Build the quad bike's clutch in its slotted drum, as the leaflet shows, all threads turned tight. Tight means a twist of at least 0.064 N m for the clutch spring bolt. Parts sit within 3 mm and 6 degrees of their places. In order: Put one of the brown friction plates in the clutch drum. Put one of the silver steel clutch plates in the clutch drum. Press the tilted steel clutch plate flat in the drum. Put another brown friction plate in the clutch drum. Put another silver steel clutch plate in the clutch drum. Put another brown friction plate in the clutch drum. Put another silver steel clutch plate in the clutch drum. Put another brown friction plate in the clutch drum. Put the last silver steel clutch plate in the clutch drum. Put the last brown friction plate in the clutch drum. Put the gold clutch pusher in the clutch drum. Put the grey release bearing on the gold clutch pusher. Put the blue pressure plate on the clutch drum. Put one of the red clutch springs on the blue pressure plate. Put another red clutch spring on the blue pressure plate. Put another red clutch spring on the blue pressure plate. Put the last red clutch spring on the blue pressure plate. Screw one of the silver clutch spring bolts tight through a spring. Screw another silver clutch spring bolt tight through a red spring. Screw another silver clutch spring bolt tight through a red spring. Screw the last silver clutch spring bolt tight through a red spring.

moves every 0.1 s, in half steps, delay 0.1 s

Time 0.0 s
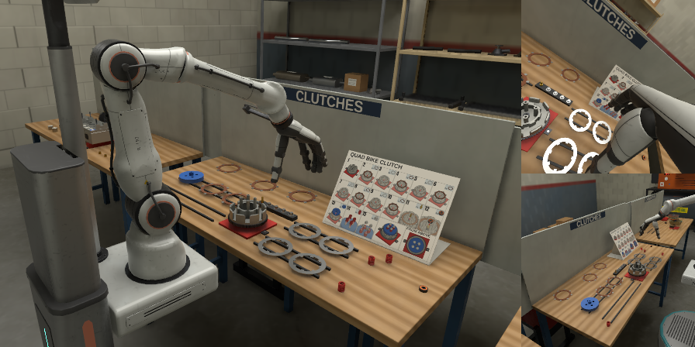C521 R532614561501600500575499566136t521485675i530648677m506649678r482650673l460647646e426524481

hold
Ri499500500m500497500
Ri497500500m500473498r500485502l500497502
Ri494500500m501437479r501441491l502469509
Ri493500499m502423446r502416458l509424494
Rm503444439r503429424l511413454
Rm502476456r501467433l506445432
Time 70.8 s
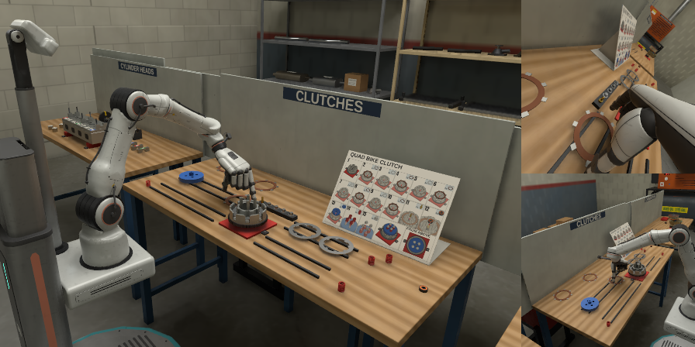C521 R483671650502600500583499445092t521490677i521643678m509562605r486557594l470556585e397567585

R500500506499528501500
hold
hold
hold
hold
hold
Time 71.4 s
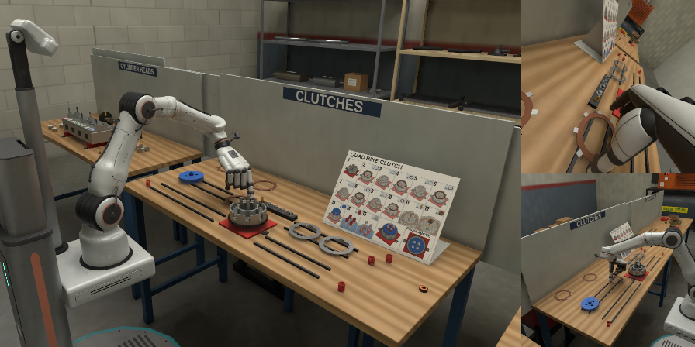C521 R484672651501600499568499427092t521490677i521643678m509562605r486557594l470556585e402572592

hold
R500498497
hold
R500498497
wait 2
R500520497500504500500
R500540497500506500500
R500544497
R499532499500502500500
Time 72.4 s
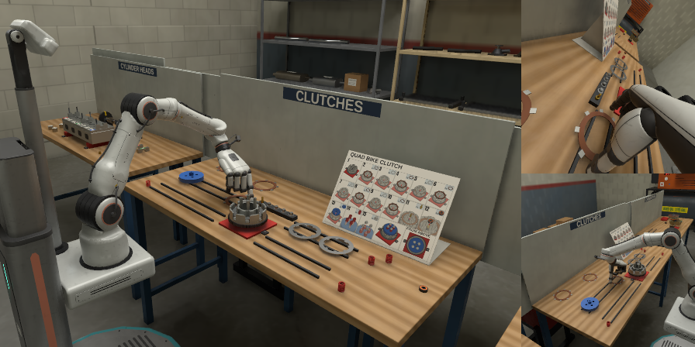C521 R484676651501600499566499425092t521490677i521643678m509562605r486557594l470556584e403573594

R499518499
Rt500502500i500497500
Rt501504500i500495500
Rt500505500
Rt500506500i500496500
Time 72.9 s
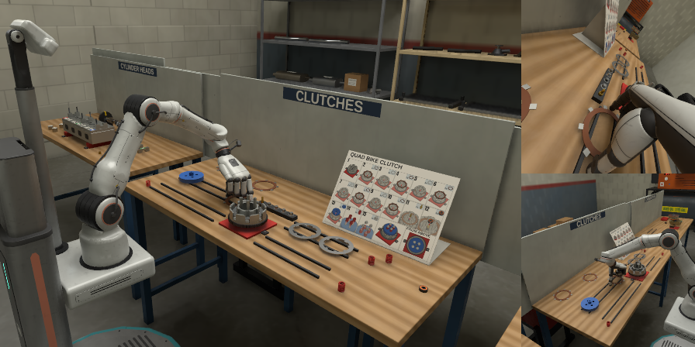C521 R484681651500600499566499425090t521490676i521640678m509562605r486557594l470556584e404574595

Rt500507501i500495500
Rt501507501i500495500
Rt501508501i500495500
Ri500494500
Ri500494500
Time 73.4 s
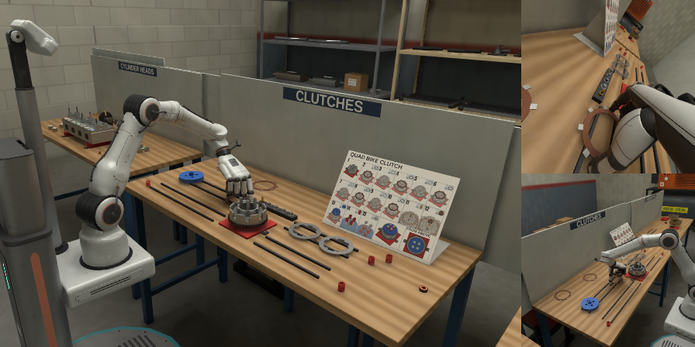C521 R484681651500600500566499425082t521494676i521634678m509562605r486557594l470556584e404574595

Rt500502500i500499500
Rt500506501i500496501m500500499r500500499l501500499
R499502496t501511501i501492501m500499495r500500496l501500496
hold
Rm500500495r500500496l501501496
Ri500492501m500500495r500500496l501501496
hold
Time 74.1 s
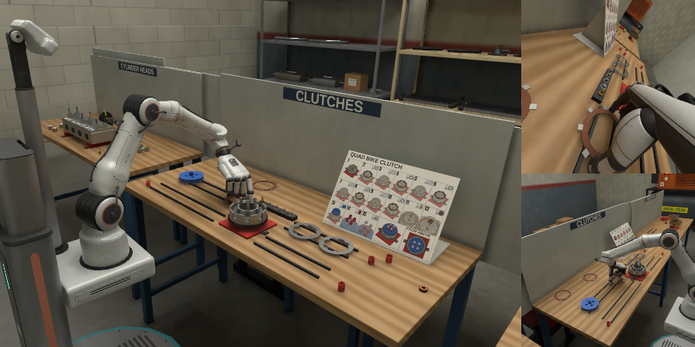C521 R484680651501600500566499425078t521496676i521630678m509561600r486557590l470556581e404574595

Rt500511502i500491501m500500496r499501496l500501497
R501500496500498500500m500500496r499501496l500501497
R501482490500492500500
R503460480500482500500t500510501m500500496r500501496l500501497
R506436466500464500500
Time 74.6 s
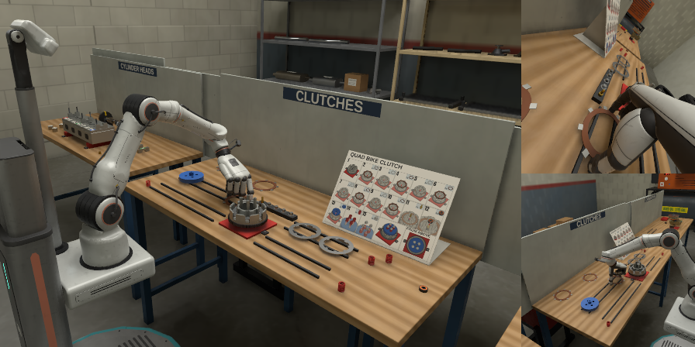C521 R484680651500600499568499426077t521497677i521631678m509562593r486557584l470558575e403573594

R510426451500446500500m500501497r500502498l500501498
R512418441500434500500
R512416438501430499500m500502498r499502499l500501499
R510422439501432499500
R509432443501436501500r499502499
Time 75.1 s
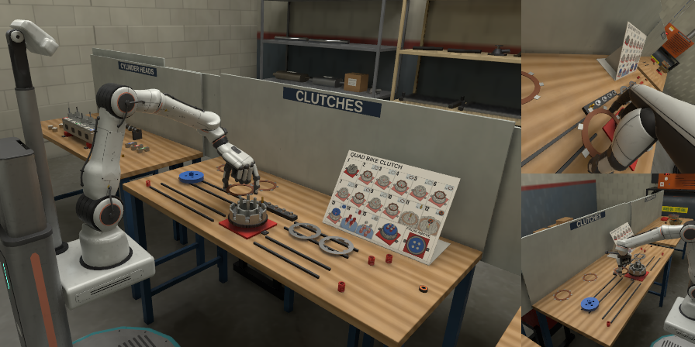C521 R487660638501600500595499469078t521497677i521631678m509563589r486559581l469559573e389561570

R509448449501444501500
R509466458501450499500
R507476462501454499500
R507482462500458500500
R507490465500462500500
